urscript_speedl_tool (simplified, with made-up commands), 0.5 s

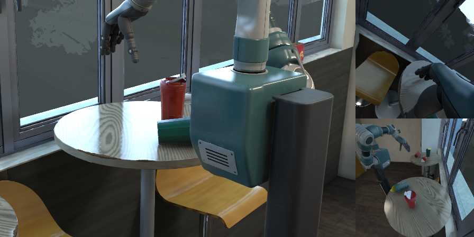R -131 282 1404, 0 100 0, -70 0 72, 96, tips 15 -12 123, 21 106 124, 4 106 125, -13 107 122, -28 104 102. Camera 1655, 1 30 95, 100 -3 0

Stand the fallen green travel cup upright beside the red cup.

speedl(in_tool([-0.069, 0.020, 0.020, 0.00, 0.06, 0.09]), a=5)
rq_move(0)
set_thumb([0.000, 0.000, 0.000])
set_index([0.000, 0.000, 0.000])
set_middle([0.000, 0.000, 0.000])
set_ring([0.000, 0.000, 0.000])
set_little([0.000, 0.000, 0.000])
